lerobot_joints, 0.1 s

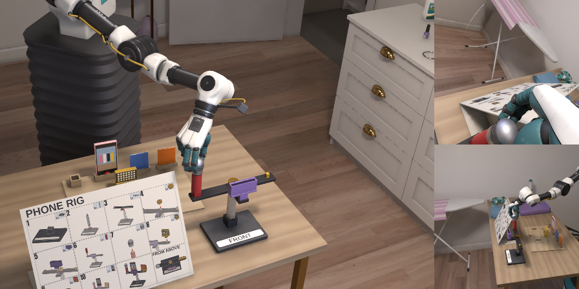R joints 64 16 29 -30 -89 84, 590 -509 277, 0 0 -100, -15 -99 0, 30, tips 15 22 125, 24 68 125, 6 67 126, -10 43 56, -22 42 51. Torso joints 454. Base. Camera 1054 -1870 1373, -23 78 -58, 94 32 5
{"j1.pos": 63.6, "j2.pos": 16.2, "j3.pos": 28.6, "j4.pos": -29.9, "j5.pos": -88.9, "j6.pos": 84.0, "grip.pos": 31, "thumb_x.pos": 15.4, "thumb_y.pos": 22.3, "thumb_z.pos": 124.6, "index_x.pos": 23.7, "index_y.pos": 67.7, "index_z.pos": 125.5, "middle_x.pos": 5.7, "middle_y.pos": 66.7, "middle_z.pos": 125.7, "ring_x.pos": -10.4, "ring_y.pos": 43.3, "ring_z.pos": 55.9, "little_x.pos": -22.4, "little_y.pos": 42.2, "little_z.pos": 50.8, "t1.pos": 453.7, "forward.pos": 0.0, "left.pos": 0.0, "turn_left.pos": 0.0}

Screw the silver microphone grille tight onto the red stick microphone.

{"j1.pos": 57.1, "j2.pos": 17.3, "j3.pos": 41.2, "j4.pos": -26.3, "j5.pos": -88.4, "j6.pos": 72.6, "grip.pos": 35, "thumb_x.pos": 15.3, "thumb_y.pos": 19.2, "thumb_z.pos": 124.6, "index_x.pos": 23.7, "index_y.pos": 70.8, "index_z.pos": 125.0, "middle_x.pos": 5.7, "middle_y.pos": 69.8, "middle_z.pos": 125.1, "ring_x.pos": -10.5, "ring_y.pos": 43.5, "ring_z.pos": 55.8, "little_x.pos": -22.0, "little_y.pos": 42.2, "little_z.pos": 50.8, "t1.pos": 453.6, "forward.pos": -0.1, "left.pos": 0.1, "turn_left.pos": 0.0}
